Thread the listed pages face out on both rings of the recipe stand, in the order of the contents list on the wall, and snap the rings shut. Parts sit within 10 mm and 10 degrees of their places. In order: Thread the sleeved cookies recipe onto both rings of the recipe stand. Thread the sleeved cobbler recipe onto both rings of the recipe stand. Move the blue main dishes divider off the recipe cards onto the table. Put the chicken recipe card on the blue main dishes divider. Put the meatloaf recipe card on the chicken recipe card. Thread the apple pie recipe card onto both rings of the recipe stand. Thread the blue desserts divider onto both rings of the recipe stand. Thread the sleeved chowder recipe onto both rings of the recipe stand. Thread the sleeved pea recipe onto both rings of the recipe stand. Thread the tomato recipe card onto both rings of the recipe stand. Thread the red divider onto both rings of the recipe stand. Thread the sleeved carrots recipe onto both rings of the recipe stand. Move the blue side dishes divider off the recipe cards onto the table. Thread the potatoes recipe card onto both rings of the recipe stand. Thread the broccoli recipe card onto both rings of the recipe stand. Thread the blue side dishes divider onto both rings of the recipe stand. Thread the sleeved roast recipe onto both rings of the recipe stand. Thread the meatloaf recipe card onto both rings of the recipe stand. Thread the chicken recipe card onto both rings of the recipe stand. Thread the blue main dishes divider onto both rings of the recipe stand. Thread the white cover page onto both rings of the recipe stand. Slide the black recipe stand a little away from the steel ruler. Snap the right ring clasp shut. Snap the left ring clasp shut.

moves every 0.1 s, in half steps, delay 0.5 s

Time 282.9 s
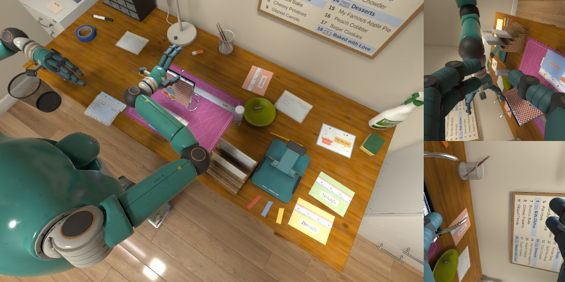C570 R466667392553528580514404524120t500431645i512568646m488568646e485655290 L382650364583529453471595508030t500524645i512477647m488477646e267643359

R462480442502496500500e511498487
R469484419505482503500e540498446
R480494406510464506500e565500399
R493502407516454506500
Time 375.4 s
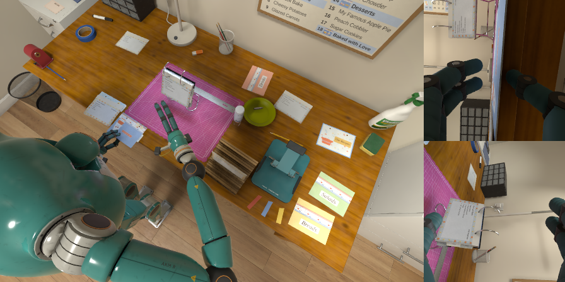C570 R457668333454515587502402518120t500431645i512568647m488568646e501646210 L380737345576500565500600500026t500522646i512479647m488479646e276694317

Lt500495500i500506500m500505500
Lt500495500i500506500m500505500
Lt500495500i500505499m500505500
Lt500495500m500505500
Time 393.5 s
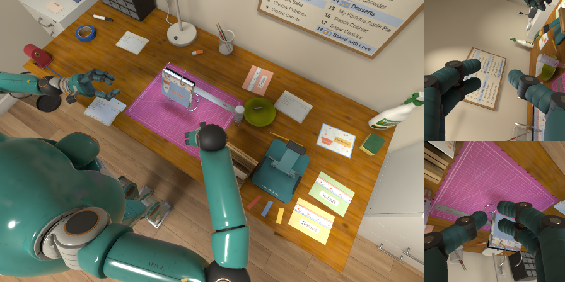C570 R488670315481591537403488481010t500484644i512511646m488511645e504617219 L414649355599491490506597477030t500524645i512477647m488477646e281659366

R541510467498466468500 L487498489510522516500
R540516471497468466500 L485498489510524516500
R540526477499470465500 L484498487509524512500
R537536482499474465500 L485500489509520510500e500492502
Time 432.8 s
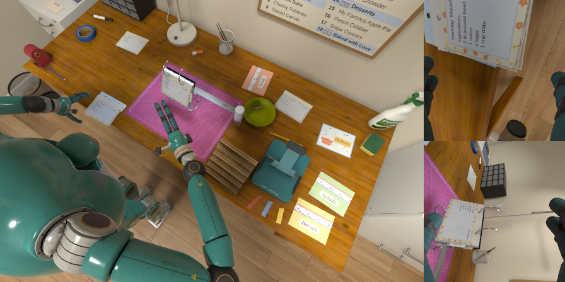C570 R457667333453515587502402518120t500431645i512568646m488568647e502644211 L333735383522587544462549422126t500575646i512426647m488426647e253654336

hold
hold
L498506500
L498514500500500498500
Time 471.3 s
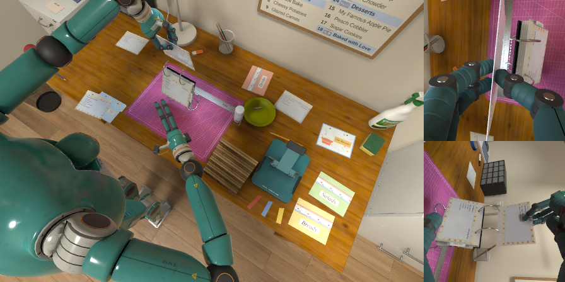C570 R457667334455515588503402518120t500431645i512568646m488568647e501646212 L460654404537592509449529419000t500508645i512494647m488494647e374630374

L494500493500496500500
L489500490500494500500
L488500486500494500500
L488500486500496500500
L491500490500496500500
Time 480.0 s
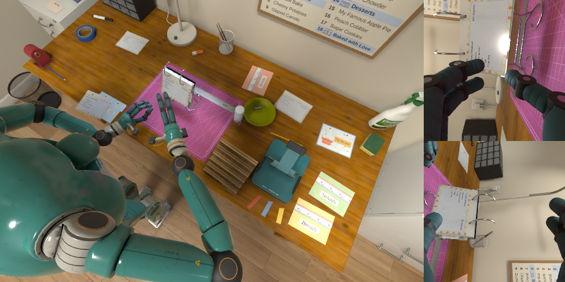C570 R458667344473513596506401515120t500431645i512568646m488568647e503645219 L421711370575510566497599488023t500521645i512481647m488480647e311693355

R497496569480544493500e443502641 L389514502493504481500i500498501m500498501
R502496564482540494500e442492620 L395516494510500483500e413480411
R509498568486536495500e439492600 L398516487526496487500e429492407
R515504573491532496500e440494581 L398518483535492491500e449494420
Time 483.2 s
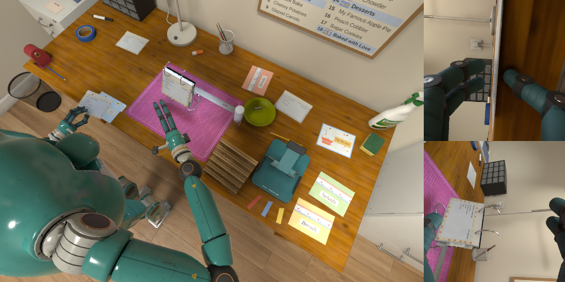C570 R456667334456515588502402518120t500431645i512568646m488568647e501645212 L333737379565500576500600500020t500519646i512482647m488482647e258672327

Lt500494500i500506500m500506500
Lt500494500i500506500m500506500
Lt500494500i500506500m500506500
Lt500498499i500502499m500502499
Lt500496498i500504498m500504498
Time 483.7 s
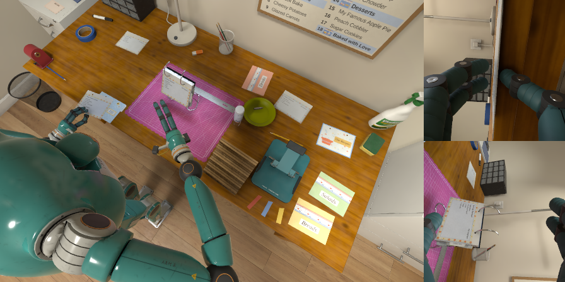C570 R456668334456515588502402518120t500431645i512568646m488568647e501646211 L333737379565500576500600500010t500514646i512487647m488487647e258672327

Lt500494497i500504498m500504498
hold
hold
L490500494
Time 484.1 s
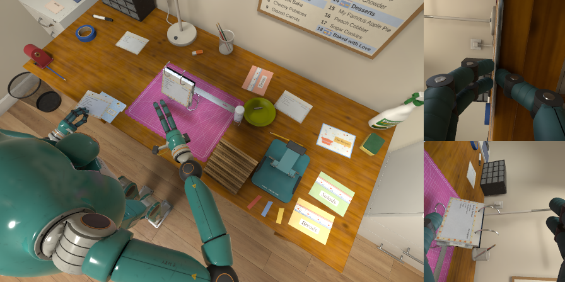C570 R456668334456515588502402518120t500431645i512568646m488568647e501646211 L333737379565500576500600500000t500508646i512492647m488492647e258672327

L482500488
L480500487
L482500488
L488500493
hold
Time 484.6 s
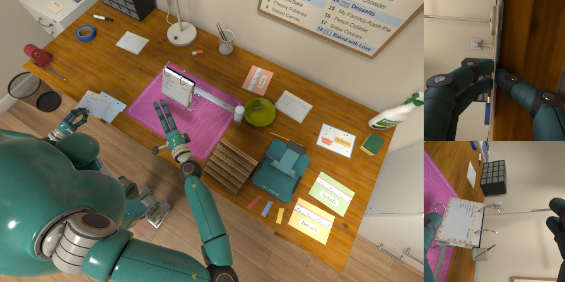C570 R456668334456515588502402518120t500431645i512568646m488568647e501646211 L333737379565500576500600500000t500507645i512493647m488493647e258672327

hold
hold
Lt500498499i500502499m500502499
Lt500499500i500501500m500501500
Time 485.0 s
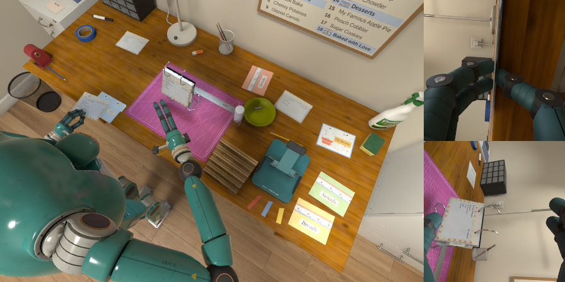C570 R456668334456515588502402518120t500431645i512568646m488568647e501646211 L329737376566500576500600500000t500507645i512493647m488493647e257671326

Lt500502500i500498500m500498500
Lt500503500i500497500m500497500
Lt500504500i500496500m500496500
Lt500506500i500494500m500494500
hold
Lm500497500
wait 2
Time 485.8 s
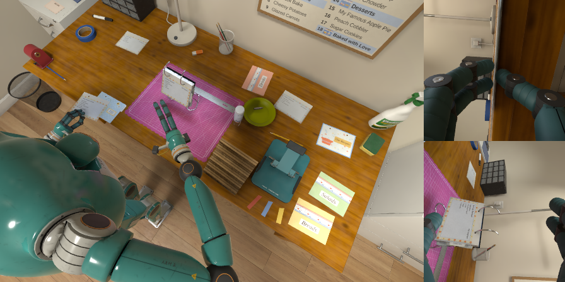C570 R456668334456515588502402518120t500431645i512568646m488568647e501646211 L329737376565500576500600500002t500510646i512491647m488491647e257670326

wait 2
L503500503
L508500506500498500500
L511500510500496500500
L513500509
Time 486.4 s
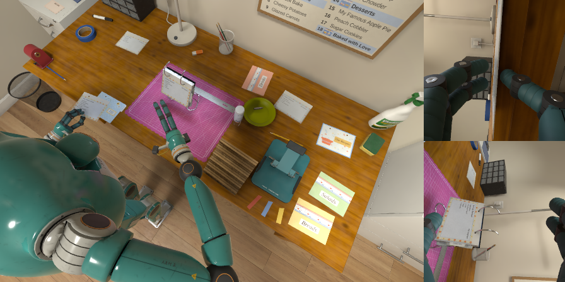C570 R456668334456515588502402518120t500431645i512568646m488568647e501646211 L329737376565500576500600500012t500515646i512486647m488486647e257670326

L510500508500498500500
hold
hold
hold
Lt500495500i500505500m500505500
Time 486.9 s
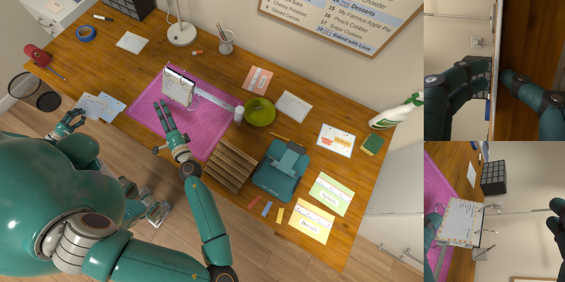C570 R456668334456515588502402518120t500431645i512568646m488568647e501646211 L330737377564500577500600500012t500515646i512486647m488486647e258671326

hold
Lt500495500i500505500m500505500
Lt500495500i500505500m500505500
Lt500495500i500505500m500505500
Lt500499499i500501499m500501499
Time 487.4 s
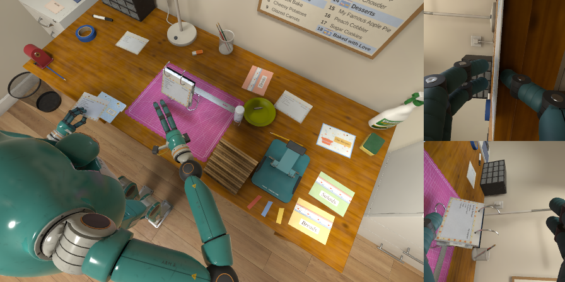C570 R456668334456515588502402518120t500431645i512568646m488568647e501646211 L331737378564500577500600500012t500515646i512486647m488486647e258672326

Lt500496498i500503498m500503498
Lt500494497i500504498m500504498
Lt500495498
hold
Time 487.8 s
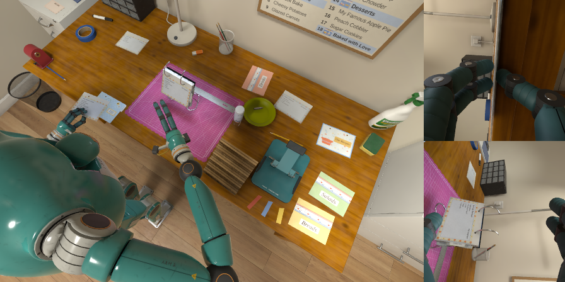C570 R456668334456515588502402518120t500431645i512568646m488568647e501646211 L331737378564500577500600500000t500509646i512492647m488492647e258672326

hold
L497482497t500494497m500504498
L496462491i500504498m500505498
L503436489498500500500i500505498
L517416496495500503500
L553408513489502505500
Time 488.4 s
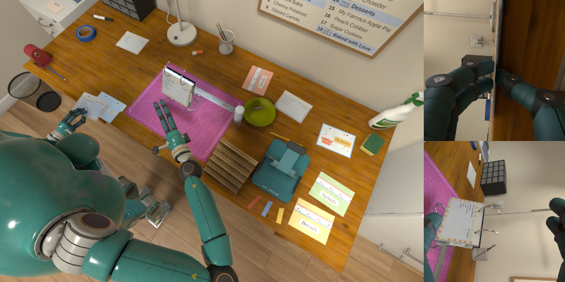C570 R456668334456515588502402518120t500431645i512568646m488568647e501646211 L331737378564500577500600500000t500508645i512493646m488493646e258672326

L587412531485502506500
L604416543487500505500
L605418547488500503500e522496552
L604418550490498501500e532508562
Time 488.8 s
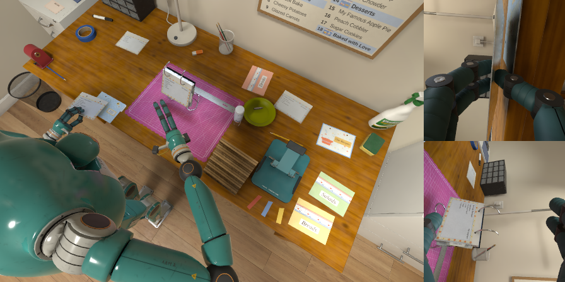C570 R456668334456515588502402518120t500431645i512568646m488568647e501646211 L331729377564501577500600499000t500507645i512493646m488493646e255666326

L603424554492496500500e545520569
L604426560494496500500
L603428562496494499500
L600432561495494497500e583534576
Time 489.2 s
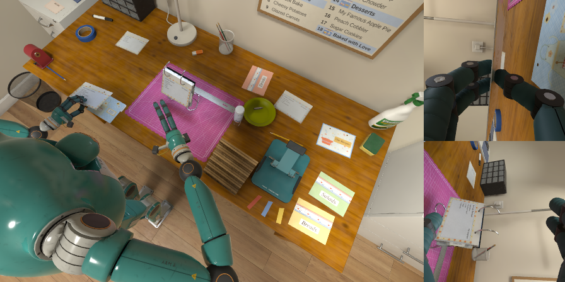C570 R456668334456515588502402518120t500431645i512568646m488568647e501646211 L347711382563511577496599490000t500507645i512493646m488493646e253656333

L602432560493494498500e595524581
L606430559490496501500e606510584
L609432553485498504500e612494583
L612428541478502510500e618468583
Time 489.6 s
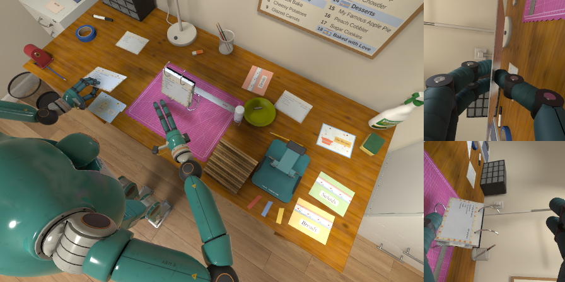C570 R456667334456515588502402518120t500431645i512568646m488568647e501645211 L369694394561515577496599484000t500507645i512493646m488493646e263660348

L615426528469508516500
L610430511458514521500
L600438495453516525500
L591444483451518527500
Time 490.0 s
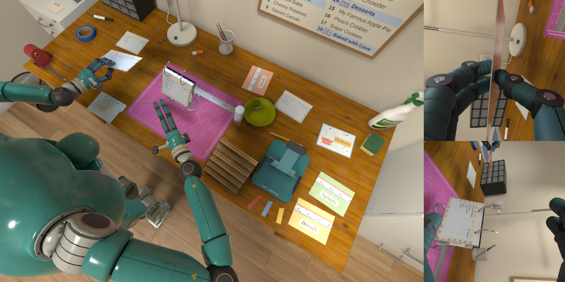C570 R456668334456515588502402518120t500431645i512568646m488568647e501646211 L392679407558518579498598479000t500507645i512493646m488493646e283666364

L585448478450518529500
L585450478450518529500
L588452481453516527500
L590464487458512523500
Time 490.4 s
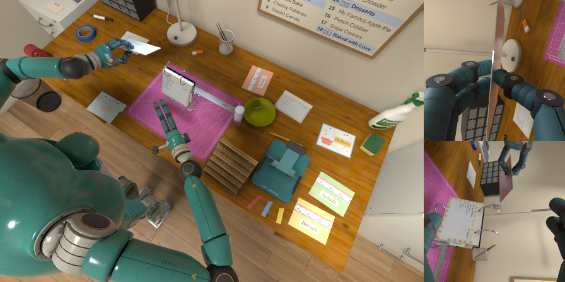C570 R456668334456515588502402518120t500431645i512568646m488568647e501646211 L416664413558541570486590458000t500507645i512493646m488493646e309656381

L587480492466508519500
L579498494473506515500
L565518489480504511500
L550532487484500508500
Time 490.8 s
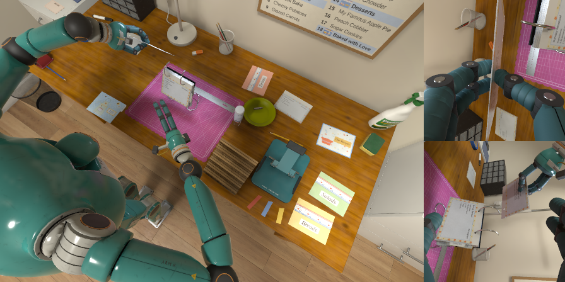C570 R456668334456515588502402518120t500431645i512568646m488568647e501646211 L435654409553574542463565433000t500507645i512493646m488493646e335640387

L537530491489500505500
L523520492495500503500
L509510496
hold
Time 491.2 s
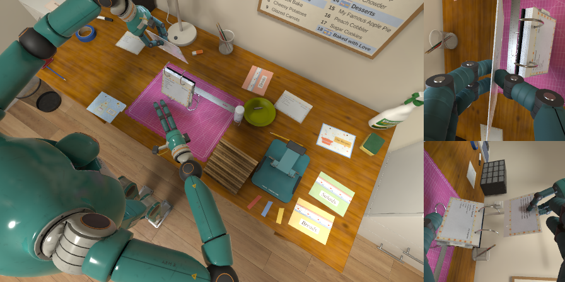C570 R456668334456515588502402518120t500431645i512568646m488568647e501646211 L453649405542589516449538423000t500507645i512493646m488493646e362628381

hold
L496502499500498498500
L492502494500496498500
L489502490500496498500
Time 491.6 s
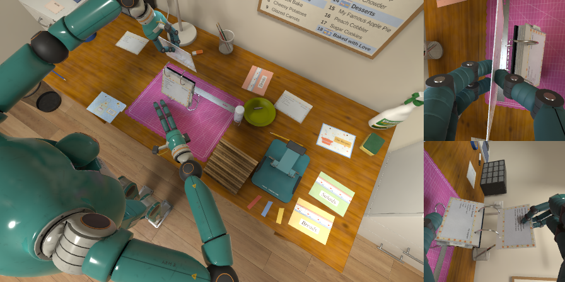C570 R456668334456515588502402518120t500431645i512568646m488568647e501646211 L461655402538592507446528420000t500507645i512493646m488493646e373626375

L489500488500496498500
L489502488500496498500
L494500491
L497500497500498500500
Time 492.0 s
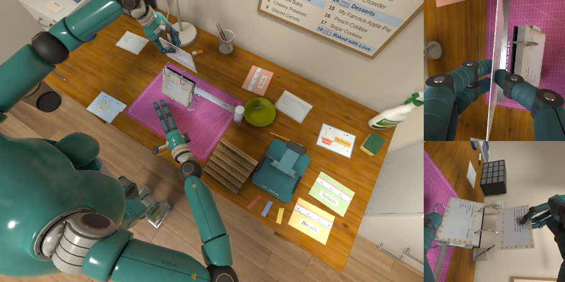C570 R456667334456515588502402518120t500431645i512568646m488568647e501646211 L461656402538592507447528420000t500507645i512493646m488493646e372627375

hold
hold
L495500497
L492500492500498502500
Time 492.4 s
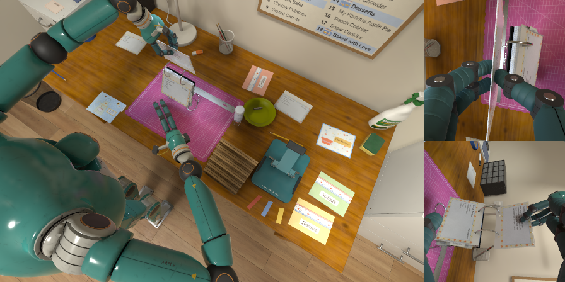C570 R456668334456515588502402518120t500431645i512568646m488568647e501646211 L459656399539592509450529419000t500507645i512493646m488493646e369629377

L491500490
L491500490
L491500490
L489500490500502498500
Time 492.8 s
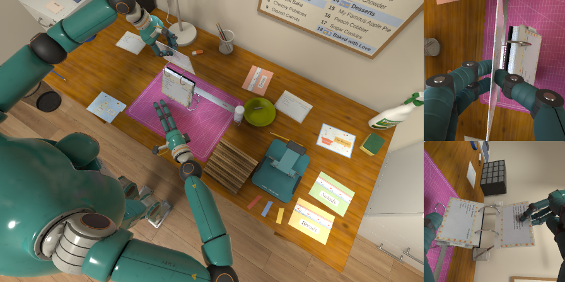C570 R456668334456515588502402518120t500431645i512568646m488568647e501646211 L459656399539592509451529418000t500507645i512493646m488493646e368629377

L489502490
L491504490498502500500
hold
L500500498
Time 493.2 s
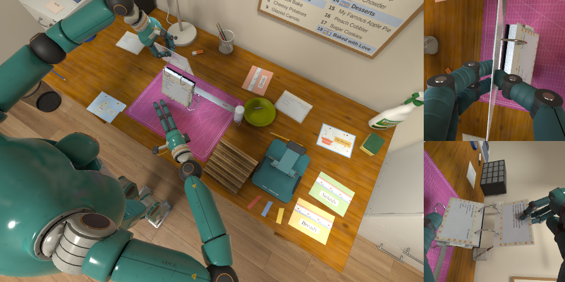C570 R456668334456515588502402518120t500431645i512568646m488568647e501646211 L457656397538592510451529418000t500504643i512495645m488495645e367630378

hold
hold
hold
hold
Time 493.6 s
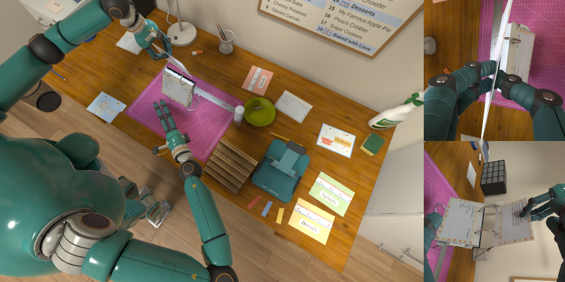C570 R456668334456515588502402518120t500431645i512568646m488568647e501646211 L455656395539592509450529418000t500504643i512497645m488494646e364632379

hold
hold
hold
hold
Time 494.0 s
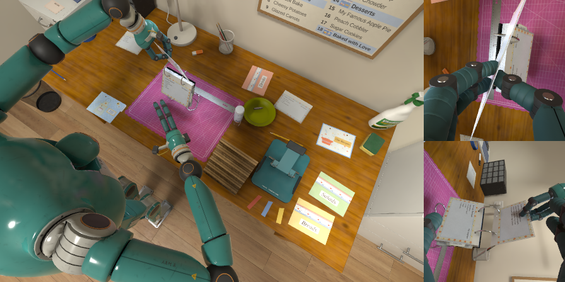C570 R456668334456515588502402518120t500431645i512568646m488568647e501646211 L455656395539592508450529418000t500504643i512498645m488492647e364632379

hold
hold
hold
L510496516t500496498i500501499m500508497
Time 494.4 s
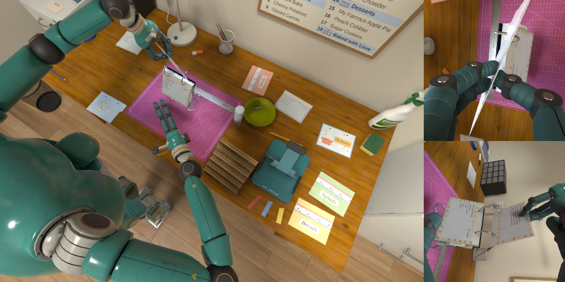C570 R456668334456515588502402518120t500431645i512568646m488568647e501646211 L455656395539592508450529418000t500504643i512498644m488491647e364632379

L523492531t500491496i500504498m500512495
L528492538t500489495i500506497m500513495
L527494534i500507496m500510495
L518498522m500511495
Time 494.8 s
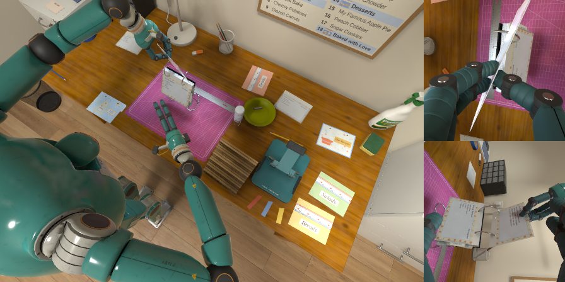C570 R456668334456515588502402518120t500431645i512568646m488568647e501646211 L455656395539592508450529418000t500504643i512498644m488491647e364632379

Lm500513494
Lt500491495i500508496
L498498500501500498500i500509496m500511495
Li500510495
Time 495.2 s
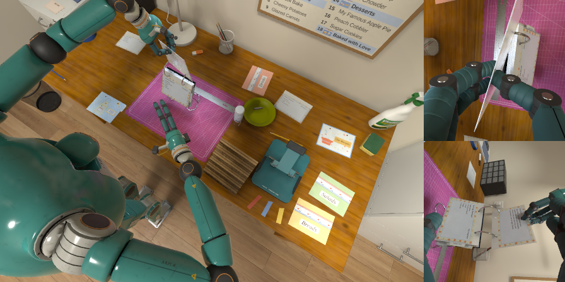C570 R456667334456515588502402518120t500431645i512568646m488568647e501646211 L459655400539592508450528418000t500502643i512498645m488494646e369629377

L500500500
hold
hold
L507498511
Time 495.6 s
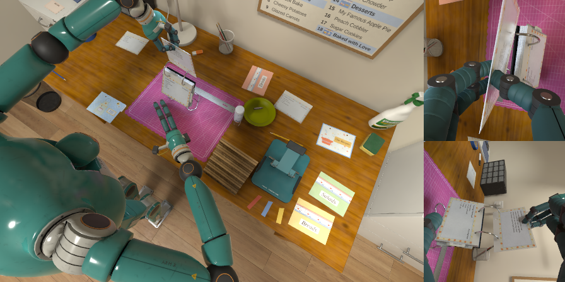C570 R456668334456515588502402518120t500431645i512568646m488568647e501646211 L461655403539592508450528418000t500502643i512496645m488494646e372627375

L508496525i500513494
L485494539
L455494549
L426496558e443500533
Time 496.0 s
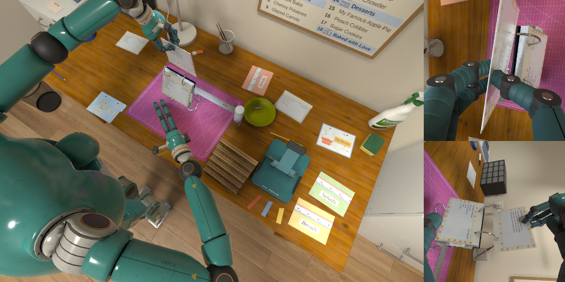C570 R456668334456515588502402518120t500431645i512568646m488568647e501646211 L461655403540591508450529418000t500503643i512494646m488493647e371627376

R497500505 L413494562i500515493e431502536
R496498516500508500500 L409494563e432504532
R492498533500516500500 L411496562e437506527
R487496561505528503500 L418496558
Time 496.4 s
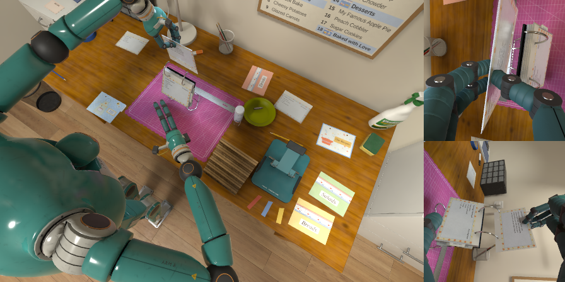C570 R456668334456515588502402518120t500431645i512568646m488568647e501646211 L461654407540591508450529419000t500504643i512492647m488492647e373625375

R483496587510540506500 L430498549
R478494607510548506500 L449498536
R474496616507554502500 L469498523500500502500
R472496617496556499500e459562686 L485498512
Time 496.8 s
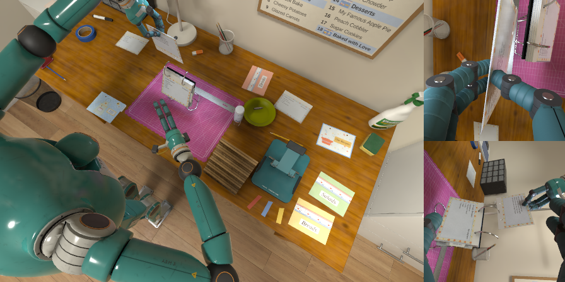C570 R456667335458515589503402518120t500431645i512568646m488568647e502645213 L444653420540591509450529419000t500504643i512492647m488492647e359626382

R469494613484554496500e441534695
R467492605477552491500e422512687 Lt500489495i500516492
R468496599475550492500e402500674
R470494601477552491500e384488660
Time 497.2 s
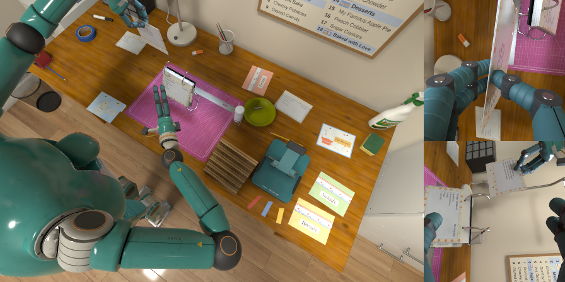C570 R453666353482509598510401511120t500431645i512568646m488568647e504652234 L429652431540591508450529418000t500504643i512492647m488492647e349626385

R476498601480550493500e376482637
R495504594487538497500e400480594
R519512582494524500500e437484553
R532514554 L501500498
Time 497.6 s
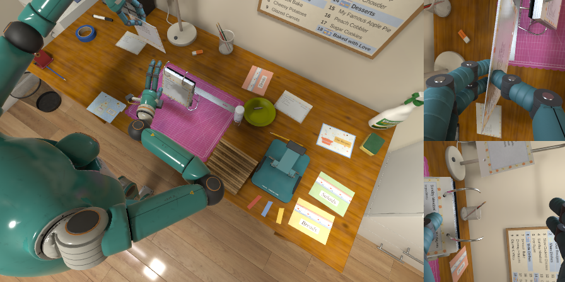C570 R448665377522517596512402514120t500431645i512568646m488568647e493661273 L427652433539592509450529419000t500504643i512492647m488492647e349626385

R536510528
R532506504
R525502492
Lt500487494i500514494m500515493
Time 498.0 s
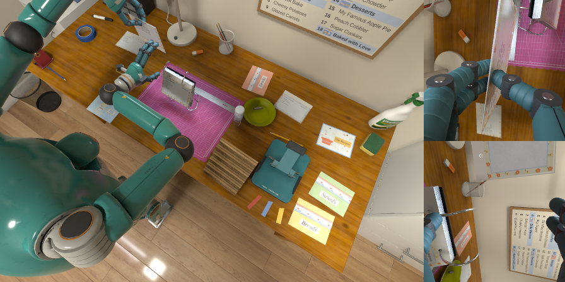C570 R444665398552528581514404524120t500431645i512568646m488568647e470658302 L426652433539592509450529419000t500504643i512492647m488492647e349626385

R501498496
R484494486
R471488468
R464484441502494500500e515504486
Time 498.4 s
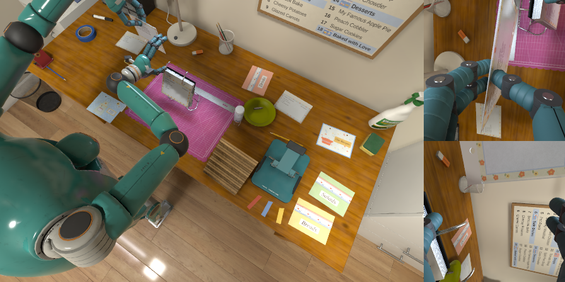C570 R451667404556528578515404524120t500431645i512568646m488568647e468657304 L427652432539592509450529419000t500505644i512492647m488491648e349626385

R466484418502486501500e539508467 Lt500487493
R493492407507472504500e577514429
R515502405512456507500
R530506408517450508500
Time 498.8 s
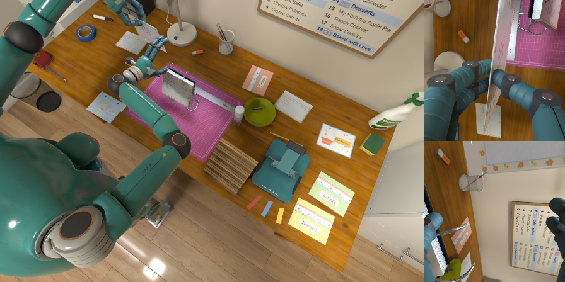C570 R451667402556528578515404524120t500431645i512568646m488568647e469658302 L427652433539592509450529419000t500504644i512493647m488492647e348626385

R532508409519448510500
R531508405519446510500
R529508396517446508500e568462307
R527508390509448502500e546438317
